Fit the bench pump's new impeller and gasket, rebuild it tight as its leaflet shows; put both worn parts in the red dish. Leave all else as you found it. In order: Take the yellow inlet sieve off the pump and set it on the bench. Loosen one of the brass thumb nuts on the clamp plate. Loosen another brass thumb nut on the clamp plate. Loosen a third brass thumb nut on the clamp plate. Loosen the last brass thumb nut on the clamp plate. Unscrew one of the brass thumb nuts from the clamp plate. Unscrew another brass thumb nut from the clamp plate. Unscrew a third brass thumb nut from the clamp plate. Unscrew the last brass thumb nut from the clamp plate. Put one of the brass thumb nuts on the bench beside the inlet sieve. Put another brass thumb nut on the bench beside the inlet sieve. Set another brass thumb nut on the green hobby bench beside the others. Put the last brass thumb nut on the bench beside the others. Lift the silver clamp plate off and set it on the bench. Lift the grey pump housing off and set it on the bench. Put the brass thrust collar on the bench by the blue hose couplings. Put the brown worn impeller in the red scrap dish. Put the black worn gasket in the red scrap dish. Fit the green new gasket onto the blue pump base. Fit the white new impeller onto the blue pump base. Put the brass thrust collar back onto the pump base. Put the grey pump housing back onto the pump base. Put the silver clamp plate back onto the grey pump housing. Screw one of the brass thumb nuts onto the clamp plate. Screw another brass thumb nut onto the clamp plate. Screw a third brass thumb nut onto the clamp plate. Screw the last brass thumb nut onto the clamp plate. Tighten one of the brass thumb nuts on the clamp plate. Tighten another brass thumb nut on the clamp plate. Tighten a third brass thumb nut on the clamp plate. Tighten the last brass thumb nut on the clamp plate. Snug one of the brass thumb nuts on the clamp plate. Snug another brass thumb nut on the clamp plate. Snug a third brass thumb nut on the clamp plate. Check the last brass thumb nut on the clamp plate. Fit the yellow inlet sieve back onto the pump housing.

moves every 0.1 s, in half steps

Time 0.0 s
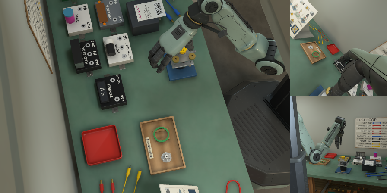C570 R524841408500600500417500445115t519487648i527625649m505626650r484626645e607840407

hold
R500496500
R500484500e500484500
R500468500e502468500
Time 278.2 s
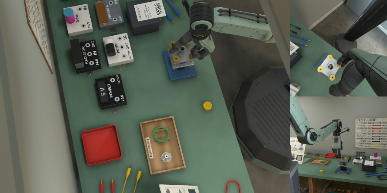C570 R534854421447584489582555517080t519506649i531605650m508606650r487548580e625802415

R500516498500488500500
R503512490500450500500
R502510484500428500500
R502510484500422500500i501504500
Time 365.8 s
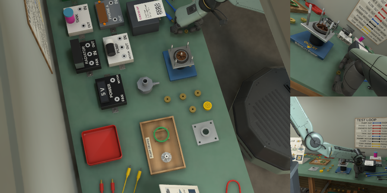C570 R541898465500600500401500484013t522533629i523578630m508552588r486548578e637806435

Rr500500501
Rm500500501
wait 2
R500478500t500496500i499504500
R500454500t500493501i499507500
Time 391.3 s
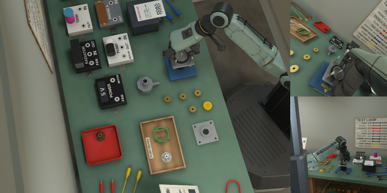C570 R533879428500600500401500483031t521521632i522590632m508552587r487549578e631849395

Ri501496498m500500496r500500496
Rm500500496
Rm500500496r500500497
Rm500500496r500500497
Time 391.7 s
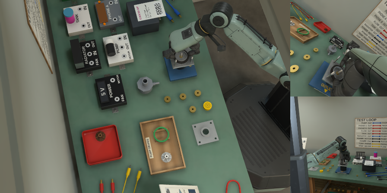C570 R533879428500600500401500483031t521521631i522590631m508552583r487549574e631849395

R500498500
R500494500m500501497r500501497
R500490500
R500488500
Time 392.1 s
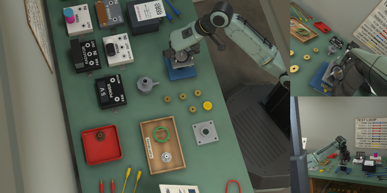C570 R533878428500600500401500483031t521521631i522590631m508553579r487550570e630849395

R500486498r499501499
R500480500
R500474500
R500470500
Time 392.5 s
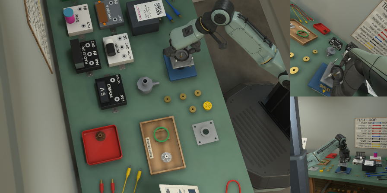C570 R533873428500600500402500483031t521521631i522590631m508553578r486550569e629849396

R500472500
R500472500
R500474500
R500484500
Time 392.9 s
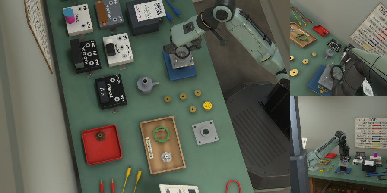C570 R533867428500600500402500483031t521521631i522590631m508553578r486550569e627848397

hold
hold
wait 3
Rt502505499i500497500m500500499
hold
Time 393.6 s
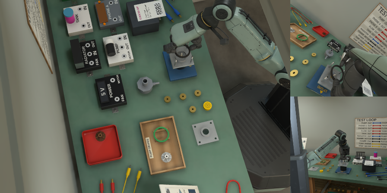C570 R533866428500600500401500483031t521521631i522590631m508553578r486550569e627848397

hold
R500480498
R499460492
R493462461500504500500
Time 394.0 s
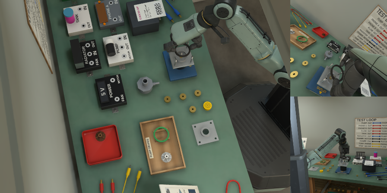C570 R533862428500600500401500483031t522522631i521591632m508553578r486550569e625848398

R489472428500508500500
R481484409500510500500
R473492404500510500500
R467500403500510500500
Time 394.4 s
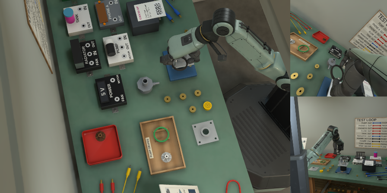C570 R529858409500600501400500490031t522522631i521591632m508553578r486550569e626848394

R463506407498510500500
R456510410498510500500t499504499
R452512412500510502500
R448514413500510502500
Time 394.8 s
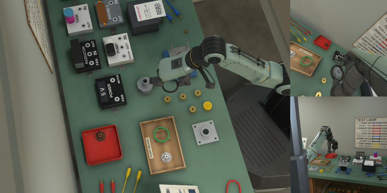C570 R519860389501600501400501498031t522522631i521591632m508553578r486550569e622848390

R446516417498510502500
R439516420498510502500
R435518424500510502500
R432522427500510502500
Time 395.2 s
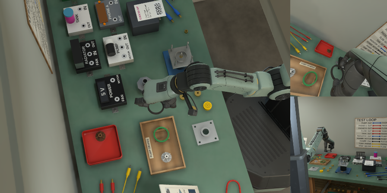C570 R506864370501600501400501507031t521522631i521591632m508553578r486550569e612845385

R430522429498510502500
R427524435498510502500
R423526440500510502500
R420528444500510502500
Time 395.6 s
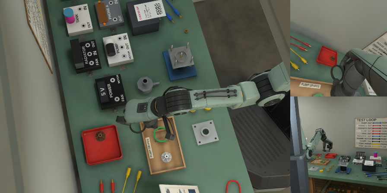C570 R490869355501600500401501515031t521522631i521591632m508553578r486550569e598840378

R420528448500510502500
R423530456500510502500
R426530465500510502500
R433530472500508502500
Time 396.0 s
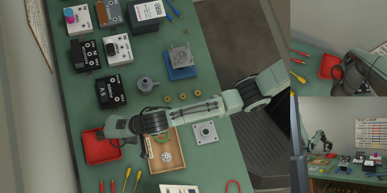C570 R473876345501600501402501522031t521522631i521591632m508553578r486550569e583831370

R438530476498506502500
R446530483498506504500
R459526491500506504500
R472522497500504502500
